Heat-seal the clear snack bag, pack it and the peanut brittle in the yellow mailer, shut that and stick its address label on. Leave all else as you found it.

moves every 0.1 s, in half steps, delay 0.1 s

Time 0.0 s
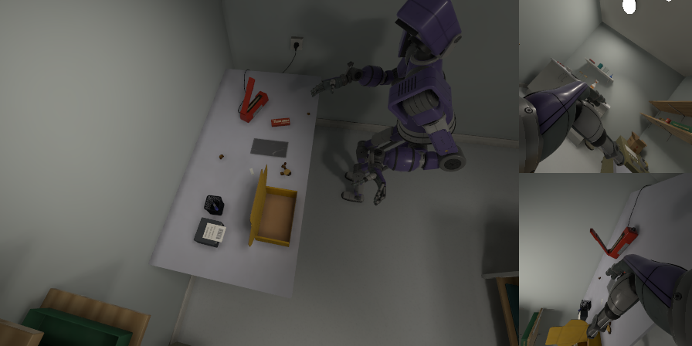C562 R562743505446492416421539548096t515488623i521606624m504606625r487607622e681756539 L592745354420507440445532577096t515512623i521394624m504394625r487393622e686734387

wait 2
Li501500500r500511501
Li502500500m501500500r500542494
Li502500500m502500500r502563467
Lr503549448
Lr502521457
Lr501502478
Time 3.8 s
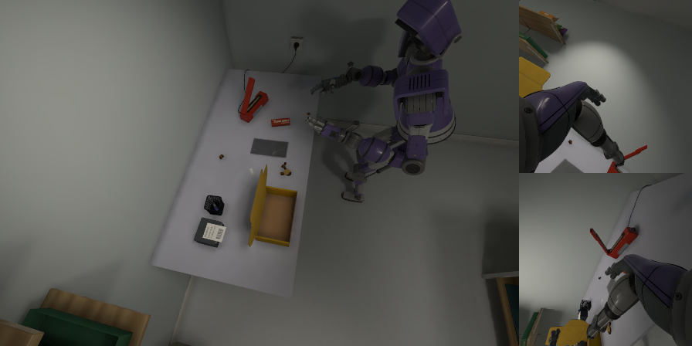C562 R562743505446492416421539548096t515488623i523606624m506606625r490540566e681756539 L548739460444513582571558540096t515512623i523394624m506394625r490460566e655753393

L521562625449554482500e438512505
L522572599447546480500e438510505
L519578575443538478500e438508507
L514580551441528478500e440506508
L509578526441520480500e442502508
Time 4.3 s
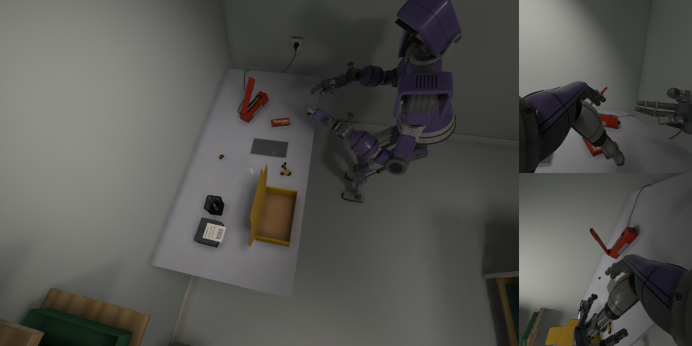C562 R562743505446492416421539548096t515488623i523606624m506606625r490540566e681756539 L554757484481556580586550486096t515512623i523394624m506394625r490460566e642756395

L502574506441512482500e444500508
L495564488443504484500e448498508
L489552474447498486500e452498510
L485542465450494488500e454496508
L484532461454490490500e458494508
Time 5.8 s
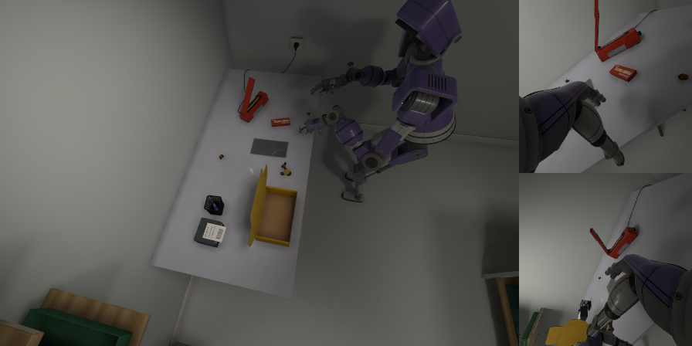C562 R563743505446492416421539548096t515488623i523606624m506606625r490540566e681756539 L548781465500600500597500474096t515512623i523394624m506394625r490460566e615754400

L500500500
Rt500501500i500497501m500499500 Lt500499500i500503501m500501500
R496496508506500500500t500506501i500490501m500493500 Lt500494501i500510501m500507500
R489490522514498503500t500512501i500486501m500488500 Lt500489501i500514501m500512500
R485488529522496505500t500514501i501489500m500488500 Lt500485501i501512500m500512500
R485486533530496505500t500505500i501496500m500495500 Lt500487500i501511500m500512500
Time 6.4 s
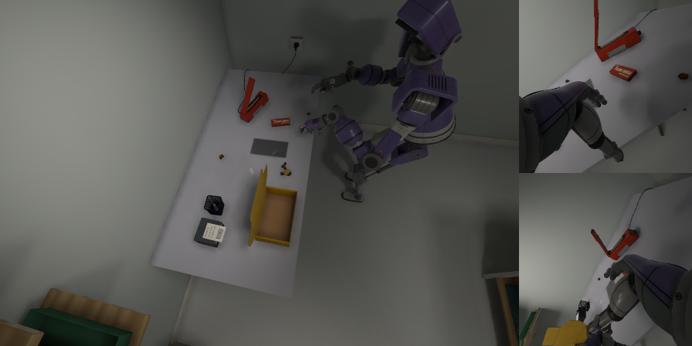C562 R562742507446496416420536549088t515494624i523595626m506599625r490540566e679755541 L548781465500600500597500474088t515506624i523405626m506401625r490460566e615753400

R485486531534496505500t500504500i500499500m500495500 Lt500488500i500511500m500512500
R485484529536496505500t500505500i500497500r500500499 Lt500494500i500504500m500512500
R485486527536496505500t500501500i500501500m500499500 Lt500494500i500504500m500505500
R485486527534496507500t499500500i500501500m500499500 Lt500496500i500503500m500504500
R485486527536496505500t500499500i500501500 Lt500496500
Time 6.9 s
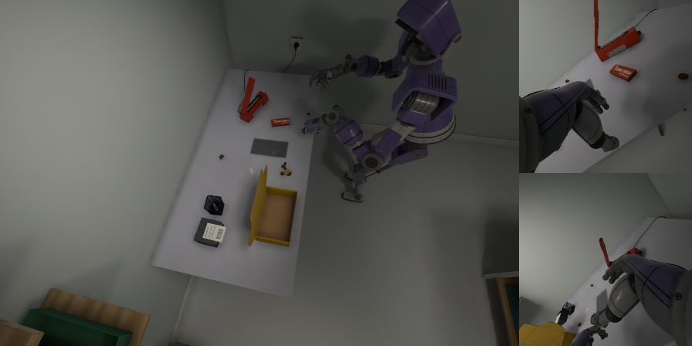C562 R557739516450521416417513554072t515504624i524590626m506591625r490540566e672750555 L548781465500600500597500474056t515489624i524418626m506419625r490460566e615753400

R487486527536496505500 Lt500495500i500503500m500504500r500500499
R487486525534496505500 Lt500501500i500501500m501501500r500499500
R487488525534496505500 Lt499500500
R487488525534496505500r500500501 Lt500501500m500499500r500500501
R485486525536496507500
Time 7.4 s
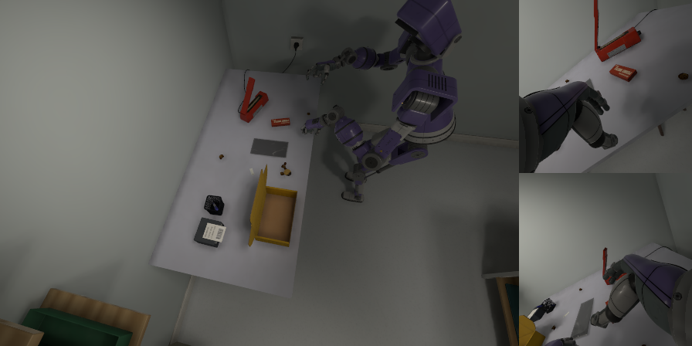C562 R553736523451545425414491551072t515503624i524590626m506590625r490540566e666743564 L548781465500600500597500474050t515486624i524421626m507421625r490459566e615753400

R485486523536496507500
R487488523534496505500
R487488523534496505500
R487486525536496505500
R487488523534496505500
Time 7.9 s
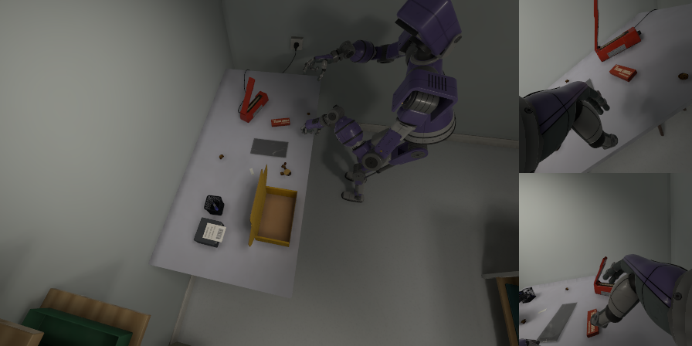C562 R550733530450562440414472543072t515503624i524590626m506590625r490540566e662738570 L548781465500600500597500474050t515486624i524421626m506421625r490460567e615753400

R487488523534496505500
R487488523534496505500
R487488521534496505500
R487490521536496507500
R489490522536494507500
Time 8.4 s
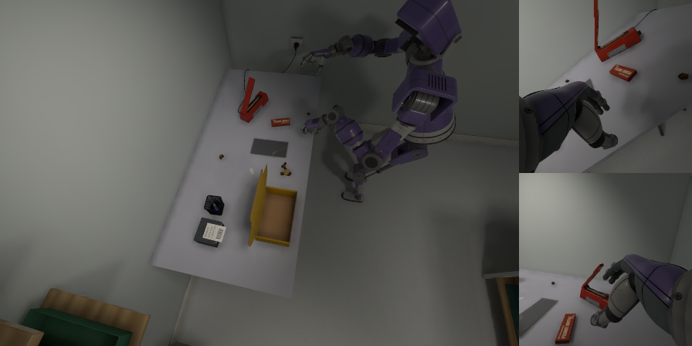C562 R546731537448577463415455526072t515503624i524590626m506590625r490540566e657731575 L548781465500600500597500474050t515486624i524421626m506421625r490460567e615753400

R489490522534494505500
R489490520534496505500
R489492518536496505500
R489494516536496505500
R492494512530498505500
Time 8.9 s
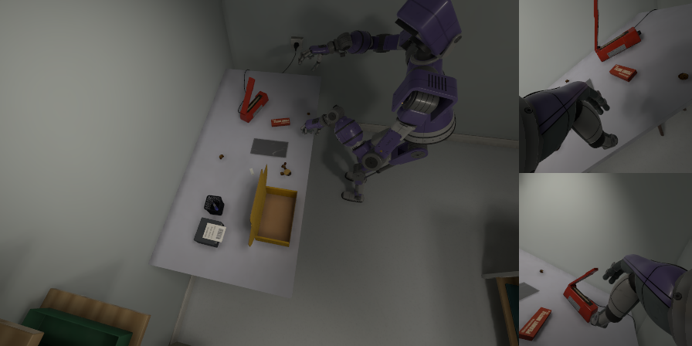C562 R543728544445582487417445505072t515503624i524590626m506590625r490540566e654726578 L548781465500600500597500474050t515486624i524421626m506421625r490460567e615753400

R496496510522498505500
R498498504512498502500
hold
R500500500
hold
